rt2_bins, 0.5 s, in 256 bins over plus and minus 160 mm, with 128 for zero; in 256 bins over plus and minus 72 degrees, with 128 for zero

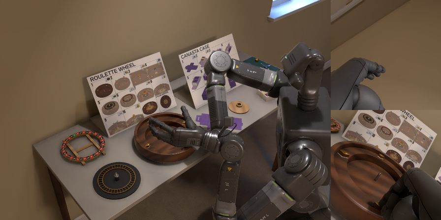R 450 -56 843, 32 -16 -93, 67 -65 35, 0, tips 21 44 80, 17 49 125, 6 44 75, -10 40 66, -22 38 60. L 483 199 1194, 69 -71 14, -72 -70 3, 96, tips 15 12 123, 21 -106 124, 4 -106 125, -13 -107 122, -28 -104 102. Base. Camera 326 994 1824, 16 -78 -60, -98 -21 1

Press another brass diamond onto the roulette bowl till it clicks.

0 130 128 139 128 128 128 255 128 128 128 128 127 127 128 128 128 128 128 128 128 128 128 130 128 127 128 128 128 0 128 128 128 128 128 128 128 128 128 128 128 128 128 128 128 128 128 128
